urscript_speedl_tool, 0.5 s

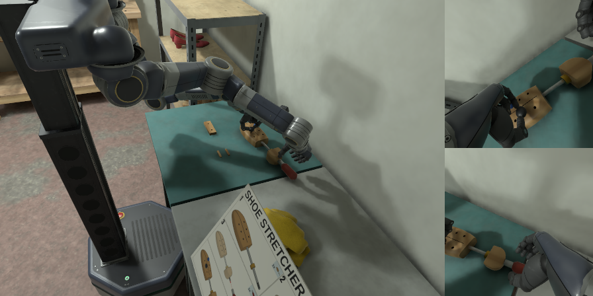R 267 668 751, -31 90 31, 89 16 43, 41, tips 15 18 124, 21 74 125, 4 75 125, -13 75 121, -28 77 110. L 151 703 942, 0 100 0, -90 0 -44, 9, tips 17 -30 107, 18 -63 108, 6 -45 63, -10 -42 56, -22 -41 51. Base. Camera 1556, 3 65 76, 100 -4 0

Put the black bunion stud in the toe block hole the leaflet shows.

speedl(in_tool([0.000, 0.000, 0.000, 0.00, 0.00, 0.00]), a=5) # right
rq_move(146) # right
set_thumb([0.000, 0.000, 0.000]) # right
set_index([0.000, 0.000, 0.000]) # right
set_middle([0.000, 0.000, 0.000]) # right
set_ring([0.000, 0.000, 0.000]) # right
set_little([0.000, 0.000, 0.000]) # right
speedl(in_tool([-0.004, -0.001, 0.007, 0.00, 0.02, -0.02]), a=5) # left
rq_move(255) # left
set_thumb([0.000, 0.000, 0.000]) # left
set_index([0.000, 0.000, 0.000]) # left
set_middle([0.000, 0.000, 0.000]) # left
set_ring([0.000, 0.000, 0.000]) # left
set_little([0.000, 0.000, 0.000]) # left
set_base([0.000, 0.000, 0.000])
